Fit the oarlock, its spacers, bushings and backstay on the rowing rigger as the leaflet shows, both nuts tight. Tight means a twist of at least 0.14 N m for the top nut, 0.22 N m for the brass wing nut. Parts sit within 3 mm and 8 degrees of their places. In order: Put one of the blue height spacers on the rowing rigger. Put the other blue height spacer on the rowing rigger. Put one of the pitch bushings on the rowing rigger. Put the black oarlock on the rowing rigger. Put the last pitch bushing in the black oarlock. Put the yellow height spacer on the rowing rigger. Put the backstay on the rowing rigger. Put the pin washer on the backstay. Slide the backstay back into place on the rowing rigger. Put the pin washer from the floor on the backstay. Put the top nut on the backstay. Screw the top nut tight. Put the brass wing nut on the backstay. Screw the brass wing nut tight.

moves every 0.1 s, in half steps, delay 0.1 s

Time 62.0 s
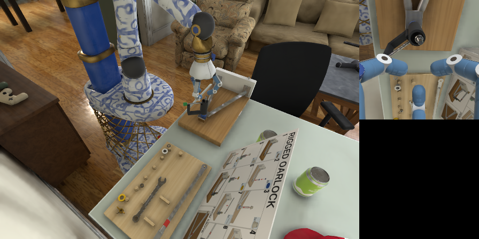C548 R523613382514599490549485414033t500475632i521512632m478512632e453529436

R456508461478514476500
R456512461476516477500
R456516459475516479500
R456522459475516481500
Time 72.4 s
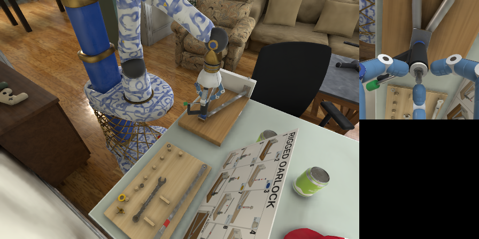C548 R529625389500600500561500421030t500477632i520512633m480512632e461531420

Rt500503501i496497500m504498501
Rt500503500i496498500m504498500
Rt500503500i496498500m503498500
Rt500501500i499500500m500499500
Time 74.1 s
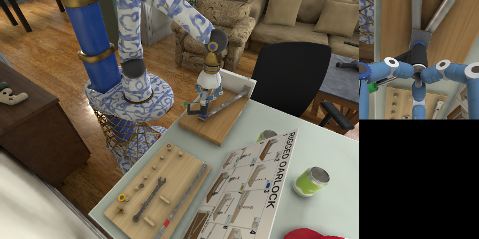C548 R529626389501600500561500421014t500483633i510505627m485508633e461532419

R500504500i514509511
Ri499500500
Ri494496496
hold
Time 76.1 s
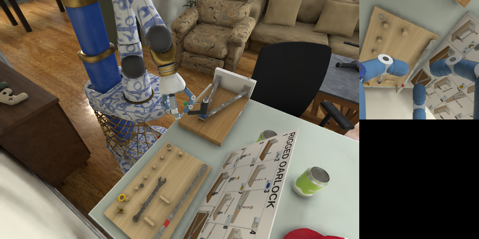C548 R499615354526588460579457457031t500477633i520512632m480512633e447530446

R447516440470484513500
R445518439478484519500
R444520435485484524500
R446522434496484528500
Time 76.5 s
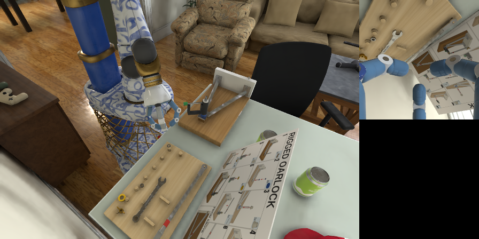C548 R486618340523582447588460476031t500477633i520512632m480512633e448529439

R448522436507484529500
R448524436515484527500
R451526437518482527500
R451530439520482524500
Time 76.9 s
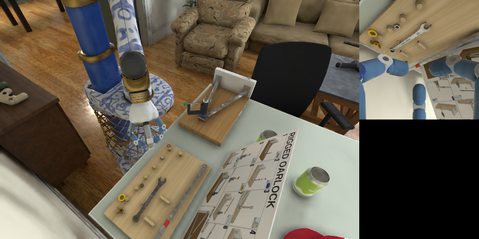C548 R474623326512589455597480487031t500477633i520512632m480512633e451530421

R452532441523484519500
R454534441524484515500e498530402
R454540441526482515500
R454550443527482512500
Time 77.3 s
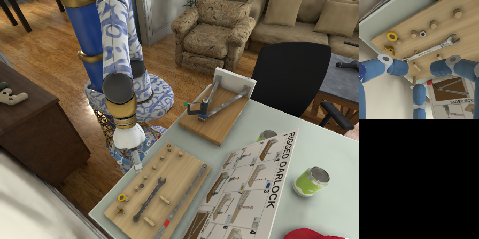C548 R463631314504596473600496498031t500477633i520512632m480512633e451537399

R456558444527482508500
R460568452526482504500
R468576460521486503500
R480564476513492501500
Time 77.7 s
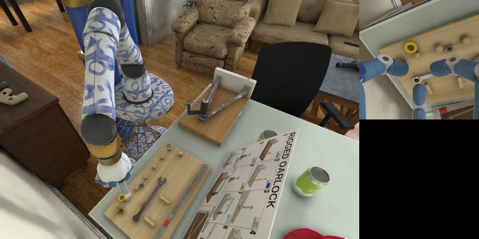C548 R455643304501600493599500510031t500477633i520512632m480512633e449547382

R492544492506496501500
R498522498
hold
R500500500500500500500
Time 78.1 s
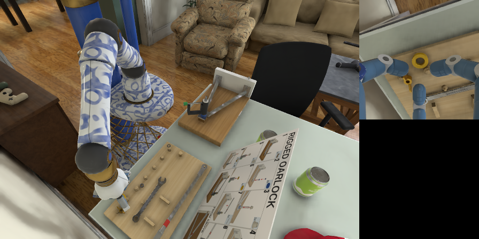C548 R452653301500600500599500515031t500477633i520512632m480512633e448555373

hold
hold
R502512502500506500500
R503524503500510500500
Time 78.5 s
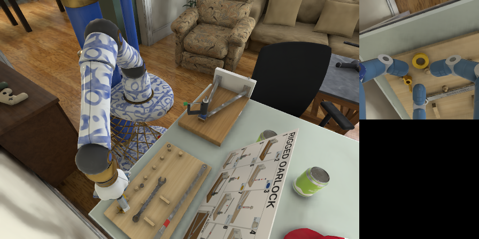C548 R452654301500600500599500515031t500477633i520512632m480512633e448555373

R502528502500508500500
R500526500
R500524500
R500520500
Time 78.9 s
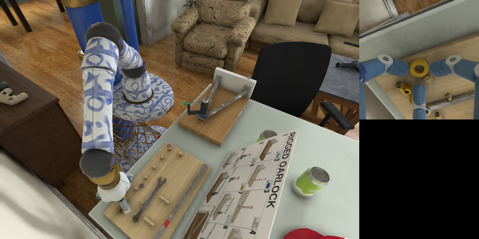C548 R452660301500600500600500509031t500477633i520512632m480512633e449558371

hold
R500506502
Rt500502501i498499501m502499501
Rt500504501i496498501m503498501
hold
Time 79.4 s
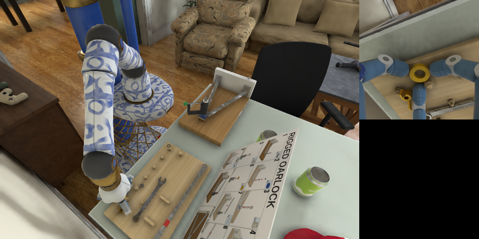C548 R452661301500600500600500509029t500478632i520512632m481512632e449558371

Rt500504500i496497500m504497500
Rt500499500i500499500m504497500
Rt500498500i501500500
Rt500499500i499499500m501500500
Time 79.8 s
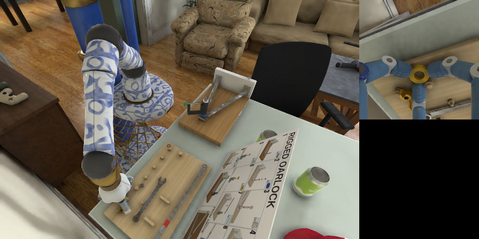C548 R452661301500600500600500509022t500481632i517510632m484509632e449558371

Rt500504498i494497497m504498497
Rt500508496i489494494m509496494
Rt500510495i487492492m512494492
hold
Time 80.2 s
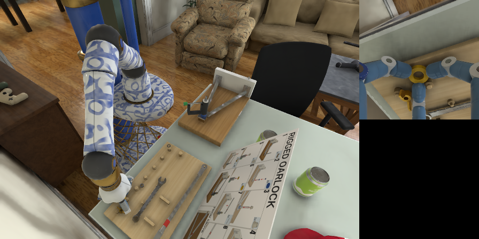C548 R452662301500600500600500509019t500481631i515509631m485508631e449558371

hold
R500492500
R502476502498500500500
R505446505492504500500
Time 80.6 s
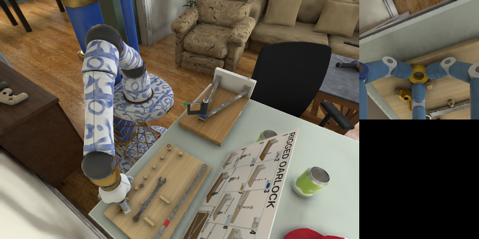C548 R452660301500600500600500509019t500482631i515509631m485508631e449557372

R509422512485508499500
R518410525477510497500
R529410538470510497500
R538418549470512493500
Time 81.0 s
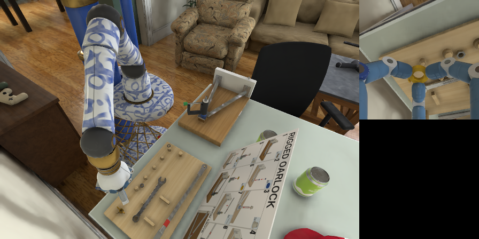C548 R455643305501599485600500503019t500482632i515509632m485508631e450542389

R545430553469514491500
R548440559471514488500
R552448564472512484500
R553456568473512482500
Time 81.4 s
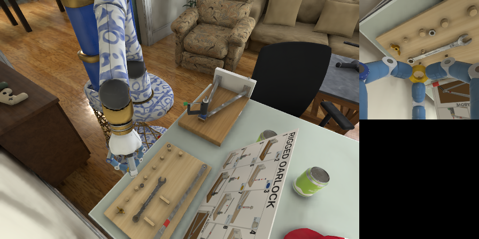C548 R466628316506592461599491494019t500482631i515509632m485508631e451532414

R557460569477512479500
R560464572482512473500
R563466576487512472500
R565470577502512475500
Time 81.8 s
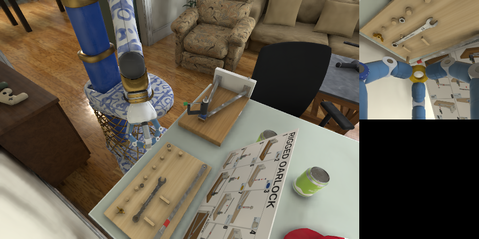C548 R479619332517582445595472488019t500482631i515509632m485508631e448529437

R569474577515510478500
R568476573527510484500
R566480571535510490500i490491492
R565484567538510495500
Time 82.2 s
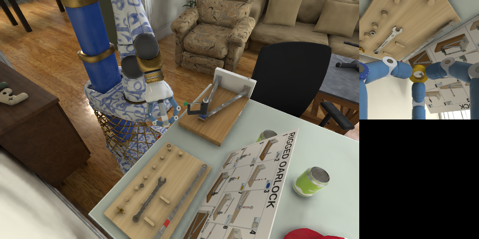C548 R494614349524585453589461475019t500482632i515509632m485508631e447530447

R562486566537510500500
R562488566538510506500
R565492567537510510500
R567494569534510513500
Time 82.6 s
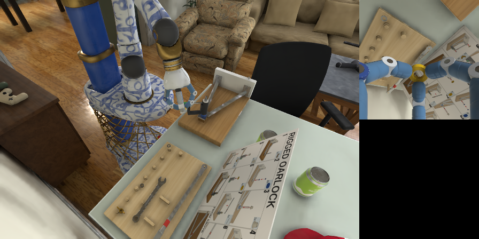C548 R507611365519595475586471458019t500482632i515508632m486508631e449530442

R568496573532510515500
R570500574529510518500
R570506572523510519500
R555512559516508515500
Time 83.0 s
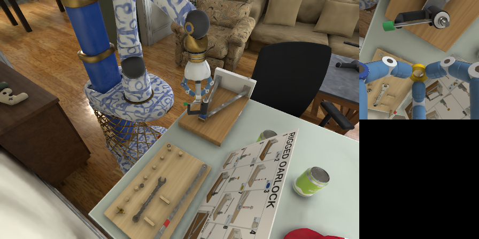C548 R522611381506600494584492446019t500481632i515508632m486508631e456530429

R538516542510504508500
R519510522505500503500
hold
R500500500502500500500
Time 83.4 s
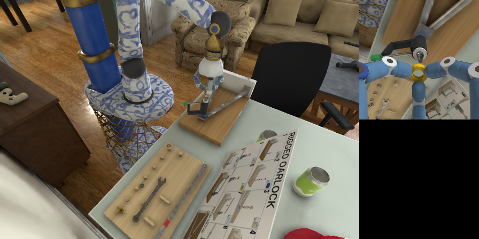C548 R529614389500600499583500444019t500481632i515508632m486508631e459530425

hold
R502502498
R502516498503500503500
R503530497504500509500
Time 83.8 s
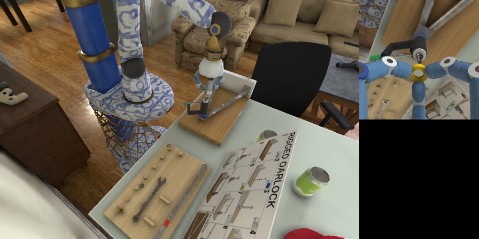C548 R529614389500600500583500444019t500481632i515508632m486508631e459531424

R503528497e513506468
R502522500
R498520500
R500518500
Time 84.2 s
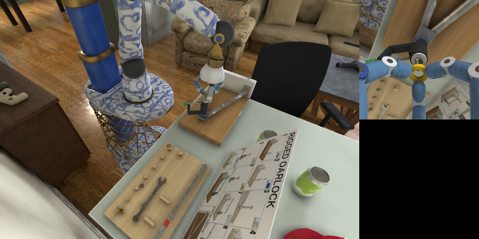C548 R530620389496600502582505444019t500481632i515508632m486508631e462532418

R500518500
R500518500
R500518500
R498518500t500507495i492494494m508495495
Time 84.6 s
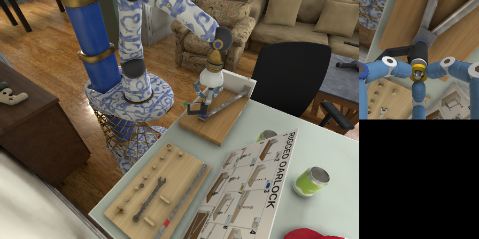C548 R530624389496600502583505444019t500481632i515508631m486508631e463532417

Rt500503499i497498499m503498499
R500506498t500499500i500501500m499500500
Ri501501500m499501500
Rt500498500i502501500m498501500
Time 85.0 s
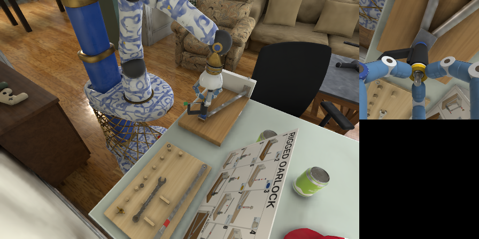C548 R529626389496600502583505444019t500481631i516509632m486507631e463532416

Rt500497500i502501500m497502500
Rt500495500i504502500m496503500
Ri504502500m497502500
Ri503502500m497502500
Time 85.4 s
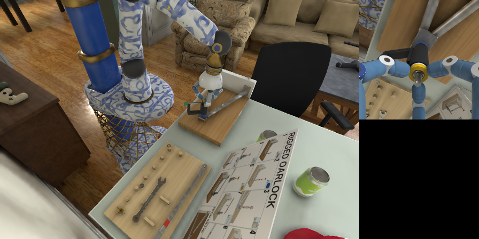C548 R529627389496600502583505444025t500478631i518510632m483509631e463532416

Rt500500501i501501501m498501501
Rm498501501
hold
Rm499501501
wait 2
R500474500t500496500i504503500m496503500
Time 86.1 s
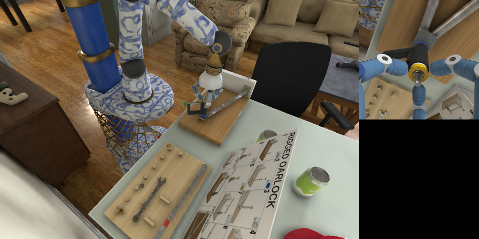C548 R529626389496600502583505444031t500476632i520511632m480512632e463532416

R500450498
R495446489498500498500t500496500
R492454473496500493500
R484468448491500486500
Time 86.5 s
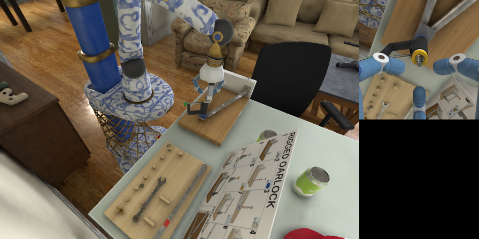C548 R529617387497600501583503444040t500472633i524514632m476514632e461531420

R476480423483498479500
R472490414478498476500
R472496414474500475500
R473502418472500476500
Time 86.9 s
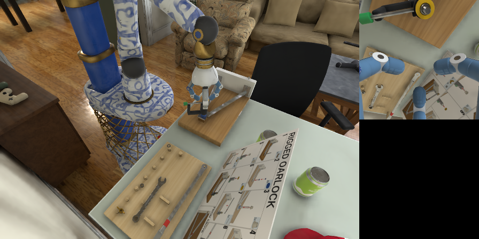C548 R524613370513598488582482446041t500471632i524514632m476515632e456530426

R473504420470500478500
R473508420467500481500
R473510418465500483500
R472512412466502487500
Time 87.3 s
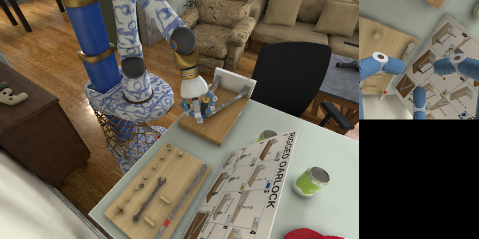C548 R519614351528590467577458453041t500471632i524514632m476515632e453529431

R472516406469502491500
R472520404478502495500
R472522404487500499500
R471526402
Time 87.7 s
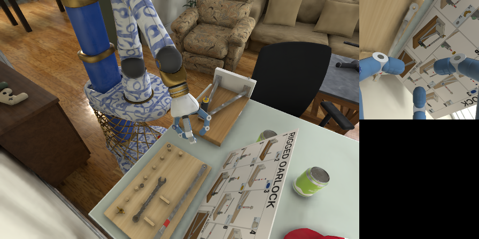C548 R512617330533581451574446461041t500471632i524514632m476515632e453530424

R471528402497498497500
R472534404501496494500e478528406
R472540406502496491500e465536401
R475546407501496487500
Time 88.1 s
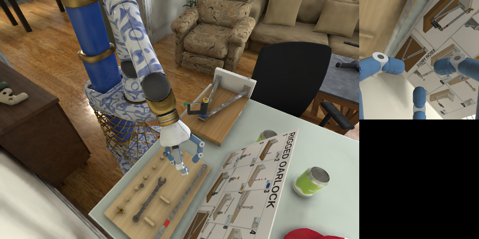C548 R505625306537580452574444463041t500471632i524514632m476515632e450536400

R476552415503496485500
R479562425503494487500
R484570438503494487500
R491562463502496489500
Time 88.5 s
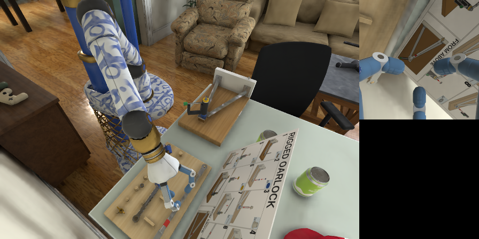C548 R501636291544578455570439464041t500471632i524514632m476515632e443546384

R496546484
R499526496500500498500
hold
hold
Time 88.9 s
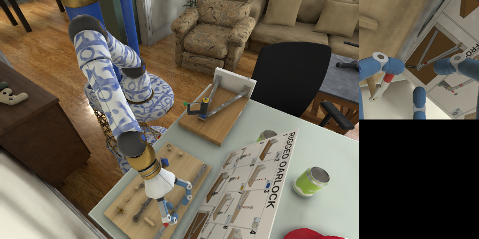C548 R500644287548576456569437464041t500471632i524514632m476515632e437554375

hold
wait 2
R501504504502500500500
R500514508504500501500e514498499
R498522511507500505500e533494501
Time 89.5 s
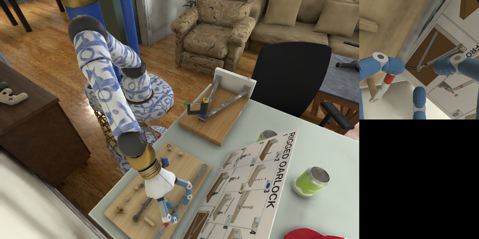C548 R500646288548577457569437463041t500471632i524514632m476515632e438554375

R499524513507498505500e544492502
R496518511507498503500e551490507
R499506504e556490512
R501490496498502500500e555488514
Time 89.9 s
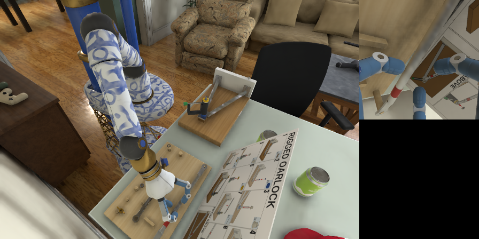C548 R499650290547580461570440461041t500471632i524514632m476515632e449552376

R502480489493502497500e547488516
R501478487491502496500e538490514
R502480489493502497500e525494511
R503488493496500499500e512498506
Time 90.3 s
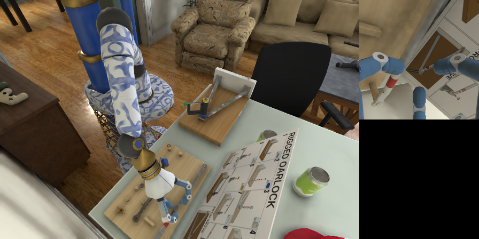C548 R500645288548576457568437464041t500471632i524514632m476515632e457550379

hold
hold
hold
R497512497
R494524493
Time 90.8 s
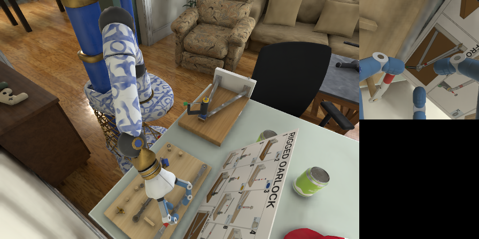C548 R500645287548576456568436465041t500471632i524514632m476515632e457551379

R497530495
R500528498
R500524500
R500518500
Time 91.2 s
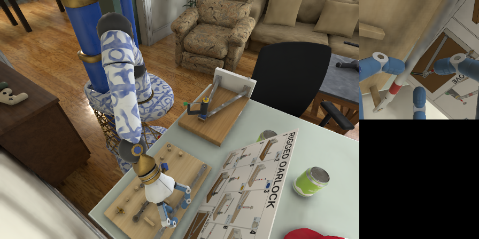C548 R499650286548576456568436464041t500471632i524514632m476515632e456553376

R500512500
hold
hold
Rt500504500i498498500m502498500
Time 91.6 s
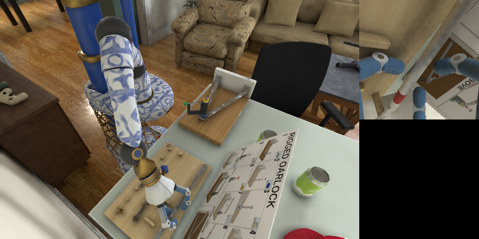C548 R499653286548576456568436464041t500471632i524514632m476515632e455554375

Rt500506500i496497500m504497500
hold
Rt500504500i496498500m504498500
Ri496498500m504498500
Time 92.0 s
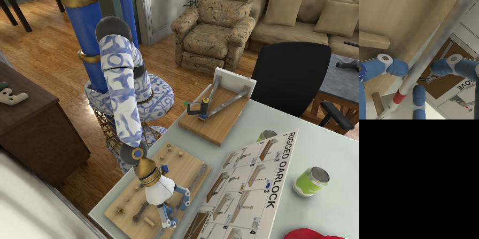C548 R499653286548576456568436464031t500477632i521512632m479512632e455554375

Rt500502500i496498500m504498500
Rt500503500i496498500m504498500
Rt500503500i496498500m504498500
Rt500504500i496498500m504498500
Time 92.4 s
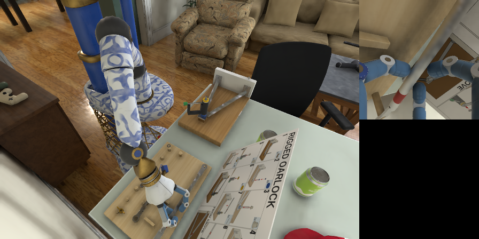C548 R499653286548576456568436464023t500480633i516510633m484510632e455554375

Rt500499500i496497500m504497500
Ri496497500m504497500
R500498500i496497500m504497500
Ri496498500m504498500
